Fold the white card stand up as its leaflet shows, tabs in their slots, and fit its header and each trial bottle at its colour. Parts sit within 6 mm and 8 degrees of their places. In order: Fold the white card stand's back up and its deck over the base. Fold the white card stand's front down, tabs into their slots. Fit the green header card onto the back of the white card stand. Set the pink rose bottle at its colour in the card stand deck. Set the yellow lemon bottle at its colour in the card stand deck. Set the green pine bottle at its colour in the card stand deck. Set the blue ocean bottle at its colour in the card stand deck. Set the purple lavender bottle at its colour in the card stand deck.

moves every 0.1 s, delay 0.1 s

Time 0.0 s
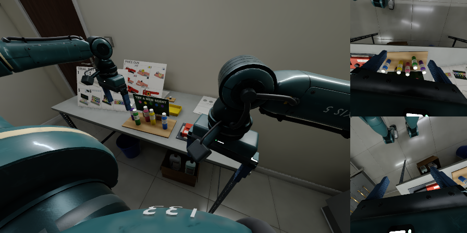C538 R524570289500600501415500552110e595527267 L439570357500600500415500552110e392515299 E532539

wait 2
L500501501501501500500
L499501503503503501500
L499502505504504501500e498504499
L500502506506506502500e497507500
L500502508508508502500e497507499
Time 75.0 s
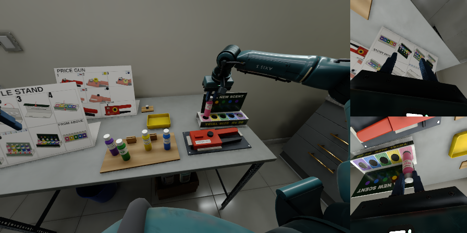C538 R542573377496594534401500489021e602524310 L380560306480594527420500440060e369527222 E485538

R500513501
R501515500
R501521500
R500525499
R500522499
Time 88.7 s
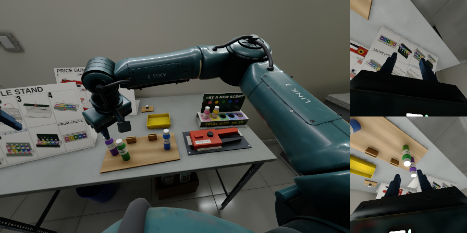C538 R448572318472594519446500416044e538516321 L380560306479594527420500440060e369527222 E485538

R502529500
R501523500
R500521499
R500518500
R500511500
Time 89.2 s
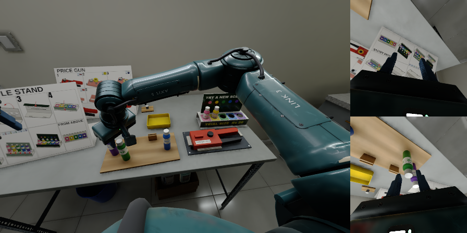C538 R448585318471594519446500416038e538522323 L380560306480594527420500440060e369527222 E485538

R500504500
hold
hold
R500500500500500500479
hold
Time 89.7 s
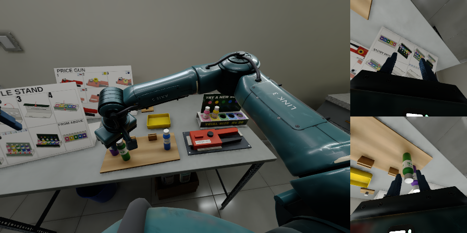C538 R448588318471594519446500416037e537524323 L380560306480594527420500440060e369527222 E485538

hold
hold
hold
hold
R500500500500500500495
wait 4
R503485502500501500500
R509470504500503500500
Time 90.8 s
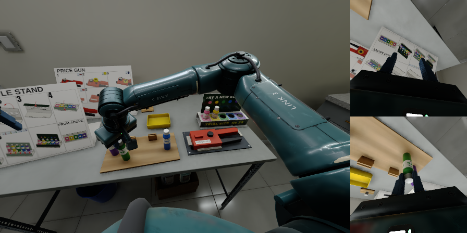C538 R449588318472594519446500416021e537524323 L380560306480594527420500440060e369527222 E485538

R520461508500507500500
R531461512500510500500e530476497
R536461514500511500500
R538462515500512500500
R539465515500512500500
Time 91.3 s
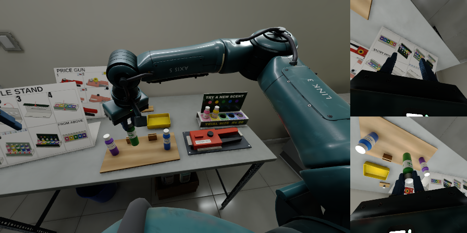C538 R462567324474594523434500425021e549513322 L380559306480594527420500440060e369527222 E485538

R541468516500512500500
R543473516500512500500
R546478518499513500500
R548486519499513499500e539496490
R550491519500512499500
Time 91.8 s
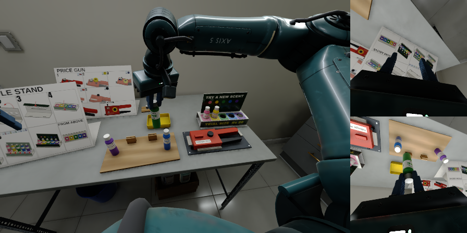C538 R485553334480594528418499442021e569508319 L380559306480594527420500440060e369527222 E485538

R551496519500512500500
R551500520500512500500
R553504521500513499500
R553506520500512499500e536511484
R552508519500512500500e534512483
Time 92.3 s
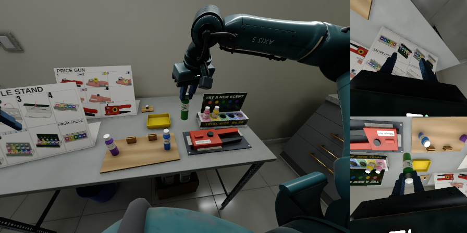C538 R512553345487594531407500462021e590512313 L380560306480594527420500440060e369527222 E485538

R552509520500512500500e532514483
R551512519500512500500
R551514519500512499500
R552515519500513499500
R552514519500513500500
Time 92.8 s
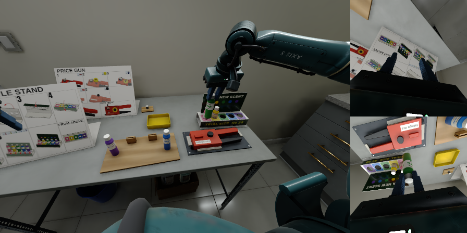C538 R539559356494594534401500483021e607520304 L380560306480594527420500440060e369528222 E485538

R550514519500512500500
R548514521500511499500
R540514523500510499500e508507492
R531515526501508500500e502503498
R520514531501505500500
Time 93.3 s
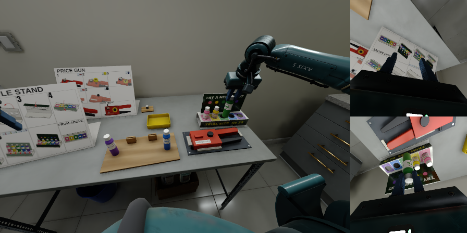C538 R563566368501594534400500504021e616527297 L380560306480594527420500440060e369527222 E485538

R510514531500503499500
R503508521
R500503508
hold
hold
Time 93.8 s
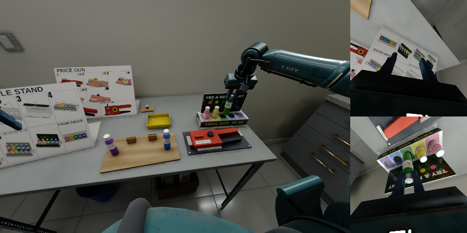C538 R567571378503594534400501507021e613527301 L380560306480594527420500440060e369527222 E485538

R499508505
R498517510
R498519509
R499514504
R500512500
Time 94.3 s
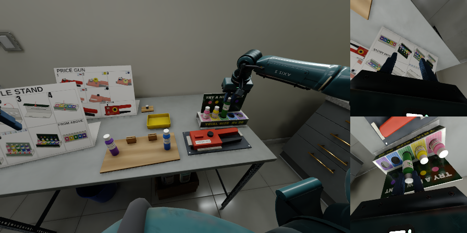C538 R566577381503594534400501507021e611528303 L380560306480594527420500440060e369527221 E485538

R500515499
R500520500
R500523500
R500521499
R500515500
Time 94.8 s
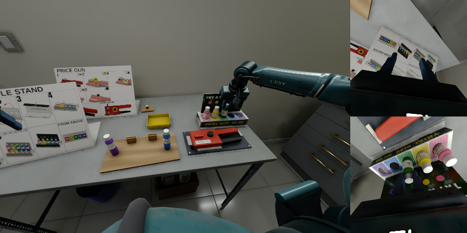C538 R566587381503594534400501507021e612531303 L380560306480594527420500440060e369527222 E485538

R500507500
hold
hold
R500502500500500500515
hold
R500501500
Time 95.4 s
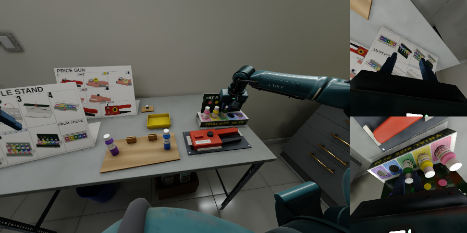C538 R566589381503594534400501507024e612532303 L380560306480594527420500440060e369527222 E485538

hold
R500492499
R499479498
R492472494500498501508
R482474488500495501500e499489499
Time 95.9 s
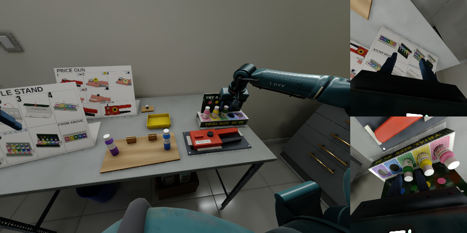C538 R566586381503594534400501507036e612532303 L380560306480594527420500440060e369527222 E485538

R470480482500492500500
R460485476500489500500
R454490473500487500500
R453492473500487500500
R452494472499487500500
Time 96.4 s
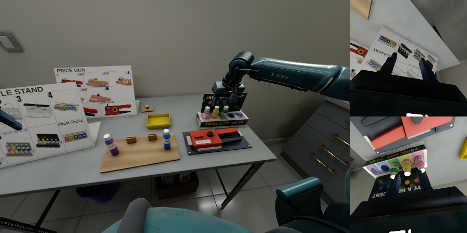C538 R550576370497594535400500491044e610527303 L380560306480594527420500440060e369527222 E485538

R452496472499487500500e486490511
R452498472500487500500e482489513
R452498471500487500500e480490514
R452498471499487501500e477491515
R452498472499487501500
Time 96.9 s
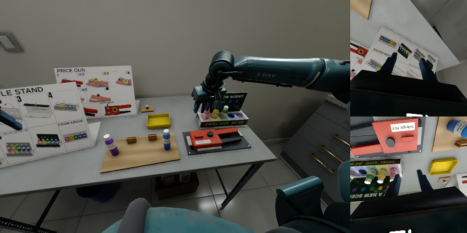C538 R528574356491594533404501471044e602523310 L380560306479594527420500440060e369527222 E485538

R452497472500487500500
R453498472500487500500
R453498472500487501500
R452498472500487501500e464489512
R464498478500490500500e470491508
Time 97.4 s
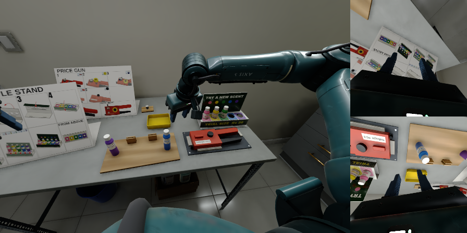C538 R500573339482594529415500447044e586519318 L380560306479594527420500440060e369528222 E485538

R482498488500495500500
R496499498
R501500501
hold
hold
